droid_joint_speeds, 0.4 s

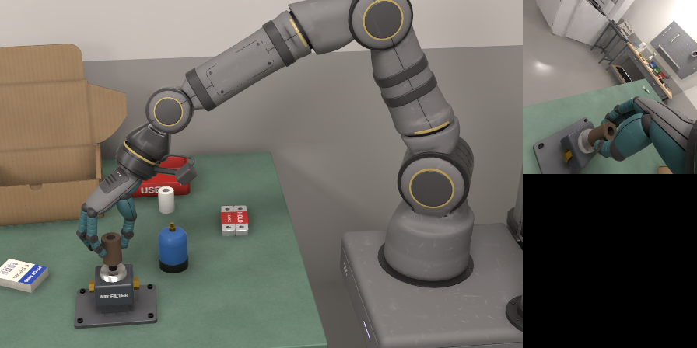R joints 24 17 25 104 13 26 -31, 545 38 112, 0 0 -100, 94 34 0, 20, tips 13 21 104, 21 54 105, 6 54 105. Torso joints 562. Base. Camera 461 1104 808, -11 -87 -48, -99 12 1

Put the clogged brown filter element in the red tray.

[-0.19, -0.35, -0.47, 0.15, -0.52, 0.05, 1.12, 0.93, 0.000, 0.000, 0.000, 0.000, 0.000, 0.000, 0.000, 0.000, 0.000, 0.000, 0.000, 0.000, 0.000]
